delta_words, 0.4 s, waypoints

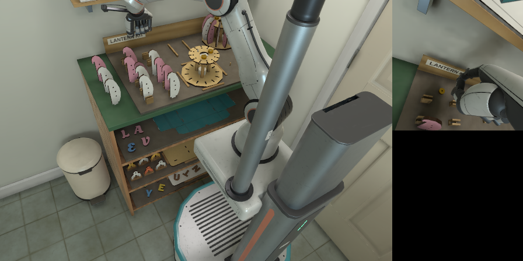R -230 697 1120, 1 100 -7, -12 7 99, 0, tips 47 111 134, 41 156 172, 8 57 90, -14 53 84, -31 53 78. Base. Camera 1699, 5 75 65, 100 -7 0

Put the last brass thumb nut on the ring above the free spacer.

R left 33 down 60 away 34 tipnear 11 ccw 7 tipright 2t500499500i500500501m500500500r500500500l500500500 B500500500
